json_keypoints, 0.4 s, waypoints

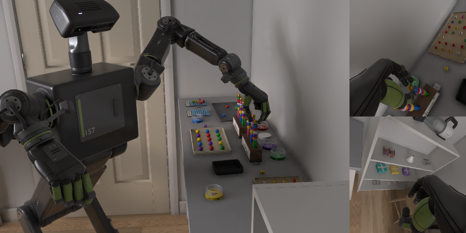R 389 -285 239, 0 1 -100, 99 16 1, 13, tips 17 27 106, 18 67 107, 7 44 74, -10 40 66, -21 39 60. L 287 535 162, -1 1 -100, -95 -31 1, 19, tips 15 -30 124, 24 -64 125, 6 -64 125, -10 -40 66, -22 -39 59. Base. Camera 1013 -620 660, -66 67 -34, 72 69 -4
{"right": {"points": [388.3, -285.9, 358.9, 372.6, -287.7, 238.8, 405.1, -282.5, 239.0], "thumb": [17.2, 27.2, 106.5], "index": [17.5, 66.6, 107.5], "middle": [6.6, 43.7, 74.1], "ring": [-9.6, 40.0, 65.9], "little": [-21.4, 38.5, 59.9]}, "left": {"points": [287.7, 534.2, 282.4, 268.5, 528.9, 162.5, 305.1, 541.0, 162.3], "thumb": [15.0, -30.1, 124.3], "index": [23.7, -63.8, 125.0], "middle": [6.1, -63.6, 125.3], "ring": [-9.8, -40.1, 65.7], "little": [-21.6, -39.3, 59.4]}, "base": [0.0, 0.0, 0.000]}

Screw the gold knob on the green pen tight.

{"right": {"points": [388.7, -285.5, 359.4, 372.3, -287.6, 239.3, 405.6, -282.3, 239.4], "thumb": [17.1, 26.6, 106.4], "index": [17.5, 66.6, 107.4], "middle": [6.6, 43.8, 73.6], "ring": [-9.6, 40.6, 65.4], "little": [-21.0, 38.6, 59.0]}, "left": {"points": [287.7, 536.0, 282.4, 275.0, 521.3, 162.4, 299.6, 551.0, 162.3], "thumb": [15.0, -30.2, 124.3], "index": [23.6, -63.8, 125.0], "middle": [6.1, -64.0, 125.3], "ring": [-9.9, -41.0, 64.3], "little": [-21.4, -39.2, 59.2]}, "base": [-0.4, 0.4, 0.000]}
